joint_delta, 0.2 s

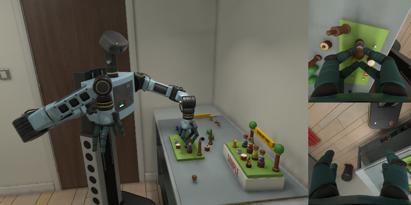R joints 118 102 -87 135 -72 115 127, 280 -371 270, 0 0 -100, 0 100 0, 112, tips 19 -66 131, 19 66 131, -19 66 131, -19 -66 131. L joints 66 23 -71 93 -112 100 -74, 468 56 92, 0 0 -100, -76 -65 0, 12, tips 19 14 130, 19 -14 130, -19 -6 127, -19 5 127. Torso joints 679. Base. Camera 762 -957 652, -41 86 -30, 91 42 -5

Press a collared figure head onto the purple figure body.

R500499500499500500500500t500500500i500500500m500500500r500500500 L494500495495494491498488t500487494i500521490m500512494r500489494 B500500500
